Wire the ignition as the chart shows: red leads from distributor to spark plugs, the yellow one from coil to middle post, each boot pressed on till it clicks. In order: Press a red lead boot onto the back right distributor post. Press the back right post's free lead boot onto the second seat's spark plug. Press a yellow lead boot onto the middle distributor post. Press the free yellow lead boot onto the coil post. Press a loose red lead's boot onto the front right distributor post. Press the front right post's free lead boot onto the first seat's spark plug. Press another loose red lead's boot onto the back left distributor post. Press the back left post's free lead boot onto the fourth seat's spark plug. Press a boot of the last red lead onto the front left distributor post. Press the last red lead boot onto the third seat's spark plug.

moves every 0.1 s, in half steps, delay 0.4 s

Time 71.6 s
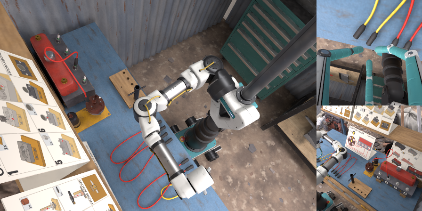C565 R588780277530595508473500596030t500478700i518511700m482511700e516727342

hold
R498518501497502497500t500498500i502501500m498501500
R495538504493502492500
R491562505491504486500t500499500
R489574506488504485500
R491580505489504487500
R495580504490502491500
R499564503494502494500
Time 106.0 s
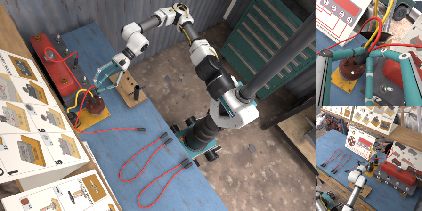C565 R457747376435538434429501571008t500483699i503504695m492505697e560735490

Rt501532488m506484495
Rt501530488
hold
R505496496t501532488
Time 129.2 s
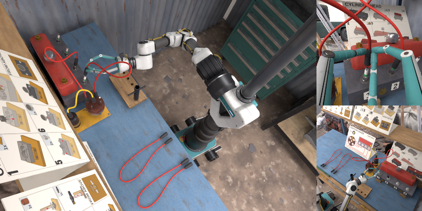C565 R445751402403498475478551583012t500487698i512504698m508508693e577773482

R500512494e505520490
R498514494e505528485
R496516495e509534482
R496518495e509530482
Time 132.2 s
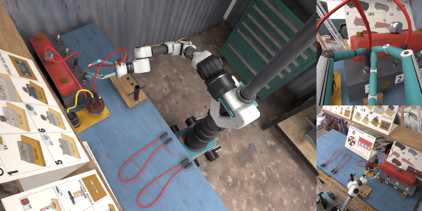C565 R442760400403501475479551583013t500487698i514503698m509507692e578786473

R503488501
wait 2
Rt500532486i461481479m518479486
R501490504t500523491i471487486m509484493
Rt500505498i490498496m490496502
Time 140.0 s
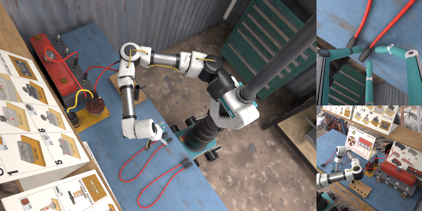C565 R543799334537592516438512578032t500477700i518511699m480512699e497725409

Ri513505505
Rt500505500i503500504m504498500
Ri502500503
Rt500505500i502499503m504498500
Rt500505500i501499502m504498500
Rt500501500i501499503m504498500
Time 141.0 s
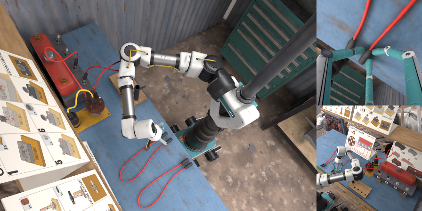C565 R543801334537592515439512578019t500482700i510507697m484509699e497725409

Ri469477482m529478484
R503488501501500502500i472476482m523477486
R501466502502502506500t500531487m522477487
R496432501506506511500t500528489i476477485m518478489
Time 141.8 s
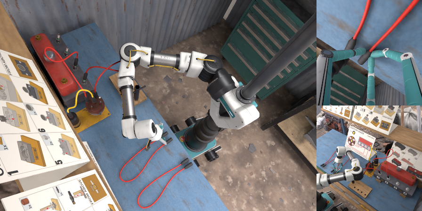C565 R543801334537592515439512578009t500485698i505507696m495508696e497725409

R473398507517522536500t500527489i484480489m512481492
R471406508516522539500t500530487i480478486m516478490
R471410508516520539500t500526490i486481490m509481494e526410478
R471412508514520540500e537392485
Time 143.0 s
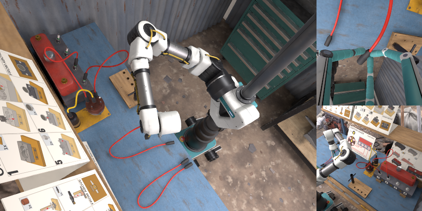C565 R527754339490594533474466590009t500484699i505505696m493507697e510677400

R431480520501518544500t501528489i488479490m505481495
R426488520499516545500
R423494521499516545500t501529488m504481495
R421496521497514546500
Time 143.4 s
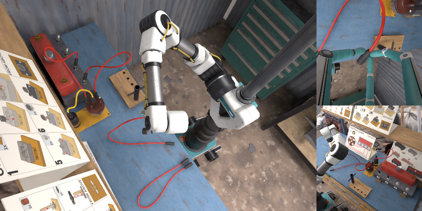C565 R517744341472588538494459591009t500484699i505505696m493507697e521662400

R419498522495514546500t500526490i480486489m523484488
R419500522493512547500t500524491i482487490m521486489
R419502524493512547500t500527490i478484488m524483487
R419502524491510546500t500530488i474482485m525480485
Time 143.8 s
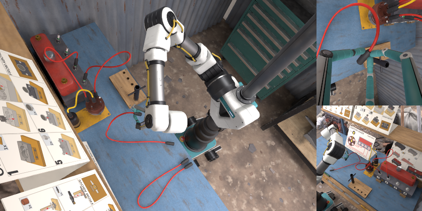C565 R503741345455579541513460591009t500483699i505505696m493507697e524658400

R417502523491510546500t500528489i475483487m523481487
R413504524489508546500t500525491i479485489m518483490
R411508525489508546500t500524491i481486490m516484491
R407518526488506544500i480486490
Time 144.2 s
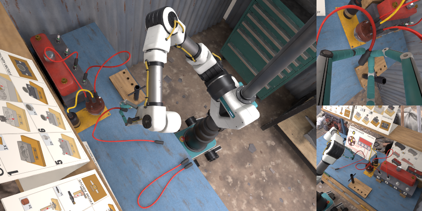C565 R488741349439566543530469590009t500484699i505506696m496508696e525658400

R402534528489506542500t500527490i476484488m520482489
R411542525491504535500t500524492i480486490m516484491
R431542520494502525500t500525491i478485488m518483490
R459530510495500517500
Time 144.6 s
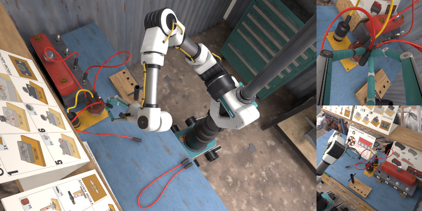C565 R472741354426552543541484590009t500484699i506506696m497508696e524659399

R482516504t500524491i479486489m515484491
hold
hold
hold
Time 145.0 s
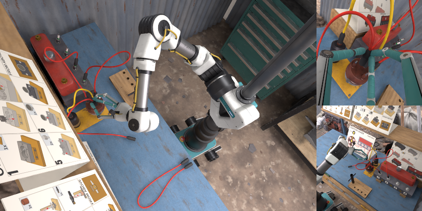C565 R457746358418538544546497589009t500484699i506506697m497508696e519664397

hold
Rm515483491
hold
hold
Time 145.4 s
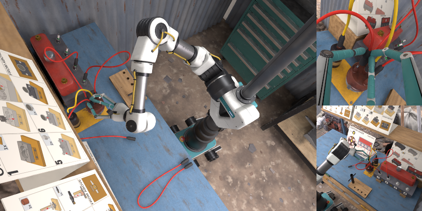C565 R454748358417536543546500589009t500484699i506506697m497508696e517666397

Ri478486488m516483490
hold
Ri479487489m515483491
Ri478486489m516483491
Ri479487489m515483491
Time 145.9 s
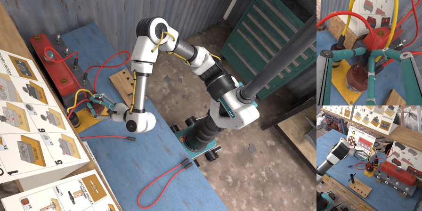C565 R454748358417536543546500589009t500484699i506506697m497508696e517666397

Ri478486488m516482490
Ri479487489m515483491
Ri478486488m516482490
Ri479487489m515483491
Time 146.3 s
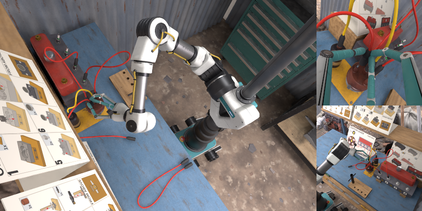C565 R454748358417536543546500589009t500484699i506506697m497508696e517666397

Ri478486488m516482490
Ri478487489m515483491
Ri477486488
Ri478487489
Rt500525491i477486488m517482490
Rt500523492i479487489m515483491
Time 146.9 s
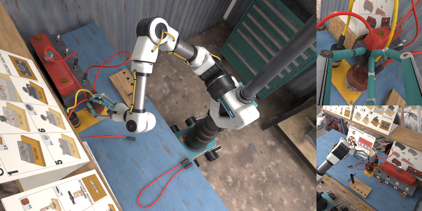C565 R454748358417536543546500589009t500484699i506506697m497508696e517666397

Rt500525491i477486488m517481490
Rt500523491i478487489m515482491
Rt500524491i477486488
Rt500523492i478487489
Rt500524491i477486488
Rt500526490i476485487m518481489
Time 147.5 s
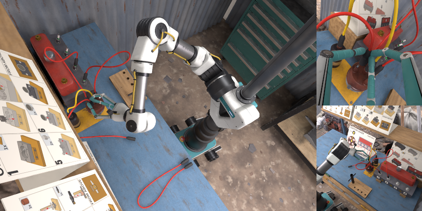C565 R454748358417536543546500589009t500484699i506506697m497508696e517666397

Rt500523492i478487489m515482491
Rt500524491i477486488
Rt500523492i478487489
Rt500524491i477486488
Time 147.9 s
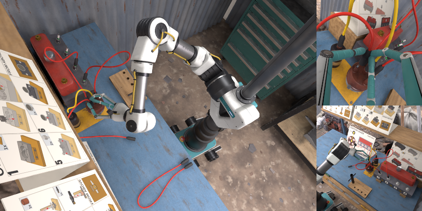C565 R454748358417536543546500589009t500484699i506506697m497508696e517666397

Rt500523492i478487489
Rt500524491i477486488
hold
Rt501523492i478487489
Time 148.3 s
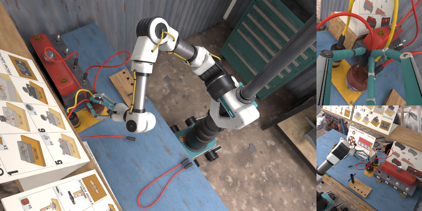C565 R454748358417536543546500589009t500484699i506506697m497508696e517666397

Rt501524491i477486488
Rt501523492i478487489
Rt501524491i477486488
Rt501523492i478487489
Rt501524491i477486488
Rt501523491i478487488m514482491
Rt501524491i477486488m515481490
Rt501523492i478487489m514482491
Rt501524491i478486488m515481490
Rt501523492i478487489m514482491
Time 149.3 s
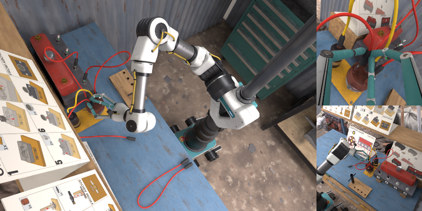C565 R454748358417536543546500589009t500484699i506506697m497508696e517666397

Rt501524491i477486488m515481490
Rt501523492i478487489m514482491
Rt501524491i478486488m515481490
Rt501523492i478487489m514482491
Rt501524491i477486488m515481491
Rt501523492i478487489
Rt501524491i477486488
Rt501523492i478487489m514482491
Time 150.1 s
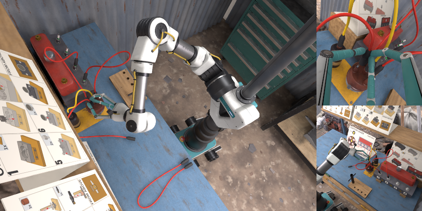C565 R454748358417536543546500589009t500484699i505506696m497508696e517666397

Rt501524491i478486488m515481490
Rt501523492i478487489m514482491
Rt501523492
Rt501524491i477486488m515481490
Rt501523492i479487489m514482491
Rt501525491i477486488m516481490
Rt501523492i478487489m514482491
Rt501525491i477486488m516480490
Rt501523492i478487489m514481491
Rt501525491i477486488m516480490
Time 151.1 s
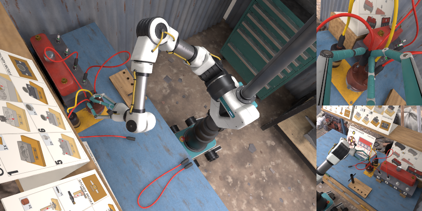C565 R454748358417536543546500589009t500484699i505506696m497508696e517666397

Rt501523492i479487489m514481491
Rt501525491i477486488m516480490
Rt501523492i478487489m514481491
Rt501525491i477486488m516480490
Rt501523492i479487489m514481491
Rt501525491i477486488m516480490
Rt501523492i478487489m514481491
Rt501523492
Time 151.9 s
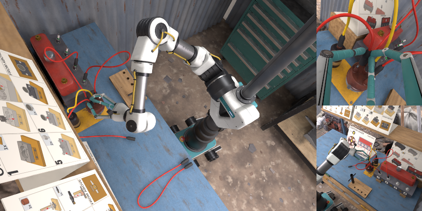C565 R454748358417536543546500589009t500484699i505506696m497508696e517666397

Rt501523492
Rt501523492i479487489
Rt501523492
R502504499497502503500t501523492
R503510501494504506500t501523492
R502514499491506510500t501523492
R502516499489506512500t501523492
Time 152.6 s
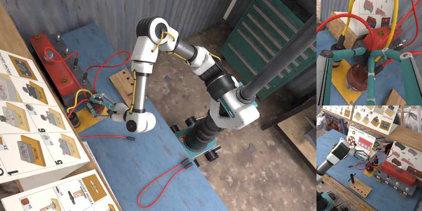C565 R454748358417536543546500589009t500484699i505506696m497508696e517666397

R502514499t501523492
R504512501t501523492
R503510501
R504510499
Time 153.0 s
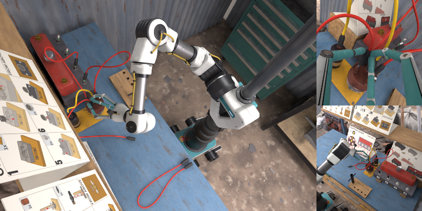C565 R454750359417535543547504588009t500484699i505506696m497508696e517667396

R502512499
R504512499
Rt501523492
R504502499t501523492
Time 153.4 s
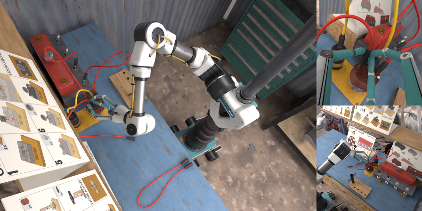C565 R454753359416533544549508587009t500484699i505506696m497508696e515669394

Rt501523492
Rt501523492
Rt501523492
Rt501523492
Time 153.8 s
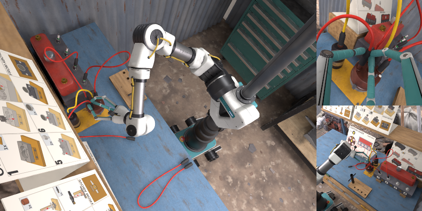C565 R454755359416533544549508587009t500484699i505506696m497508696e514671393

Rt501525491i477486488m516480490
Rt501523492i479487489m514481491
Rt501525491i477486488m516480490
Rt501525491
Rt501524491i478486488m515481490
Rt501525491i477486488m516480490
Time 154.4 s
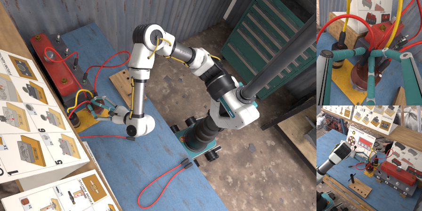C565 R454755359416533544549508587009t500484699i505506696m497508696e514671393

Rt501523492i479487489m514481491
Rt501525491i477486488m516480490
R502500499t501523492i479487489m514481491
R502504499t501523492
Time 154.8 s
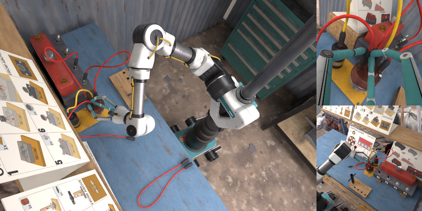C565 R454755359416533544549508587008t500484699i505506696m497508696e514671393

R502510499t501523492
R504514499t501524491
R504518501t501524491
R504522501t501525490i477486487m516480490
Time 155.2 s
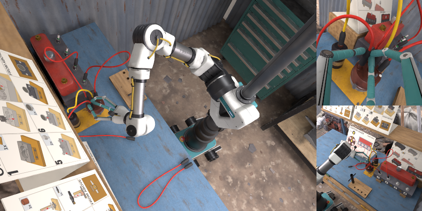C565 R454755359416533544549508587008t500484699i505506696m497508696e514671393

R504528501t501528489i473483485m519478488
R503528501t501532487i470482482m523476485
R504532501t501533486i468481481m523476484
R503534501t501533486
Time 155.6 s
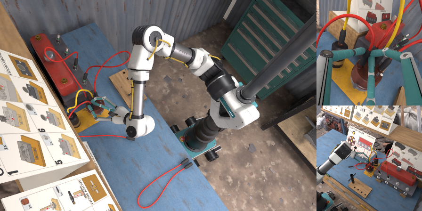C565 R454757359416533544549509587009t500484699i506506696m497508696e514672392

R501532502t501533486m522476485
Ri468480482m524479484
hold
hold
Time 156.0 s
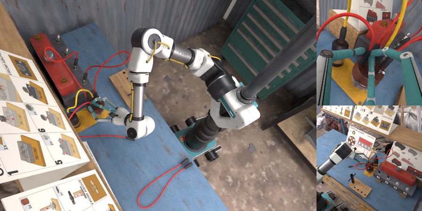C565 R454760359416532544549509587008t500484699i506505696m499507696e512674391

hold
R501512502
R501502502
R501498502
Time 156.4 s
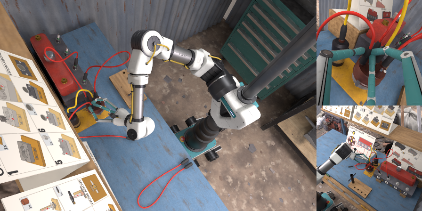C565 R454761359416531544549510587010t500483699i509505696m501507695e511676390

R501494502
R503492501
R503492501
R503492501t500533486i468480482m524478484
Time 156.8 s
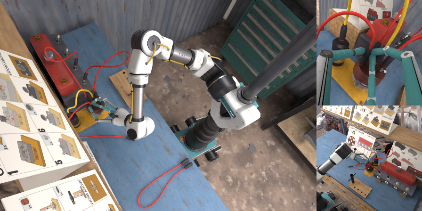C565 R454761359416532544549510587010t500484699i509505697m502507695e512675390

hold
hold
Rt500517494i484489493m513489493
Rt500500499i500500501m501500500
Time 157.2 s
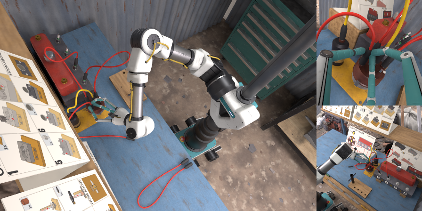C565 R454761359416533544549509587009t500484699i507505696m500508695e512674391

R503494501t500499500i501500500m499500500
Rt500499500i501501500m499500500
Rt500499500i502501500m499500500
Rt500498500i502501500m499501500
Rt500497500i502501500m498501500
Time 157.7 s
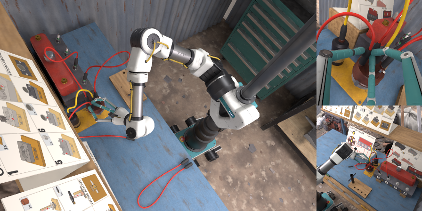C565 R454760359416533544549508587012t500482699i508506697m499509696e512674391

Rt500498500
Rt500499500i505502501m491502502
Rt500501500i506503501m488501502
Ri506503502m489501503
R504498501m494500502
R508496499499500498500m497500501
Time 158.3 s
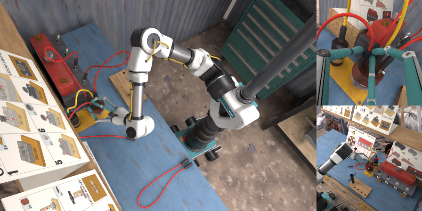C565 R454760359416533544549508587017t500478699i511507697m496510696e512674392

R517492494499500492500
R527486486498500482500m499500500
R541480477494498470500
R548480473493498462500
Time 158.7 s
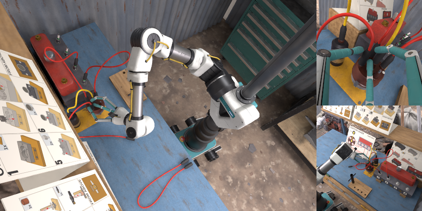C565 R454760359416533544549508587028t500479699i518510699m483511699e512674392

R550482472491496456500
R544488474490496455500i501500500m499500500
R538494476490496453500e500502549
R534500475490496453500
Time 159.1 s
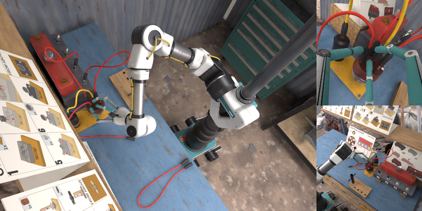C565 R457759357419541543549505587029t500479699i518511699m482511699e513672394

R534504475488494453500
R532506476489492455500
R530508477489492455500
R530508477487492456500
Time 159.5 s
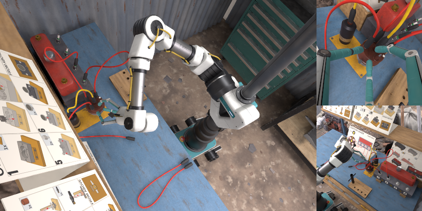C565 R465759353432562539548497588030t500479699i519511699m481511699e514670402

R530510477486492454500
R530510477484492455500
R530510477485490457500
R530510477483490457500
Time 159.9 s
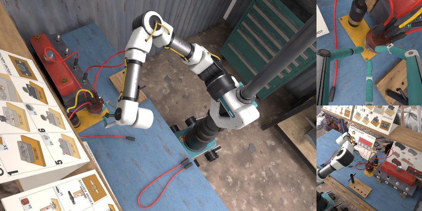C565 R471761349449580532543491590030t500479699i519511699m481511699e513673409

R530510477483490457500
R531510479483490457500
R529512479481490458500
R530514477481490458500e483546519
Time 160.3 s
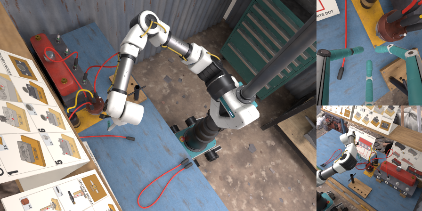C565 R477764344470593523536488593030t500479699i519511699m481511699e510679414

R530520477479490459500e483550517
R534526475479490459500e482554515
R539534472479490459500e481558513
R541538471480492462500
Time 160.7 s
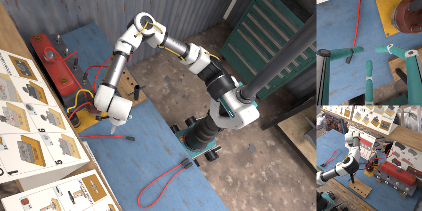C565 R484767340493599513527489596030t500479699i519511699m481511699e507686417

R538536474483494470500
R527524480488496479500
R517512488
hold
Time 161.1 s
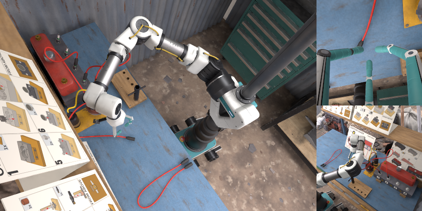C565 R489770336513599503520494598030t500479699i519511699m481511699e504694419

hold
hold
hold
R507520502494500502500t500498500i501501500m499501500
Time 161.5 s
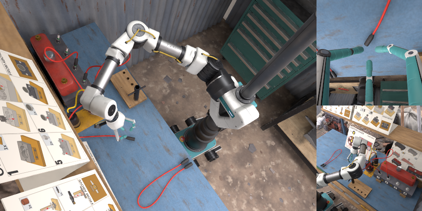C565 R496776331530595495516500599030t500479699i519511699m481511699e502700419

R512544504490500501500
R515570507486500503500i501501500
R515586507484498502500
R512594504486498503500e499550534
R510594503488500502500e499548526
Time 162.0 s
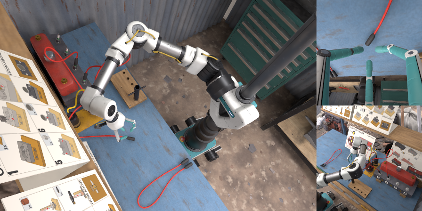C565 R496777331531595494516501599031t500478699i519511699m481511699e502701419

R507576502e498534513
R504552501
R504526501498500501500
hold
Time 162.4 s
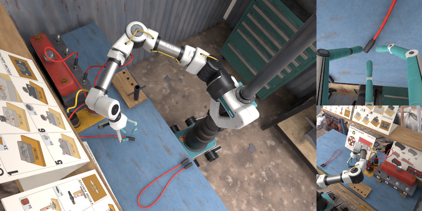C565 R498790332530595487515509598033t500477699i520512699m480512699e502708426

Ri503501502
R504506499
Ri506502503
Ri507503503
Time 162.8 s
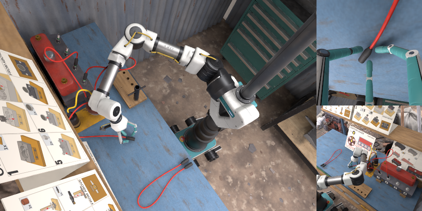C565 R498800332529594484516512598032t500477699i518511698m480512699e502712427

Rt500504500i501499502m504497500
Ri500499502
Rt500504500i500499502m504497500
Rt500504500i500499502m504498500
Ri500499502m504498500
Rt500499500i499499502m500499500
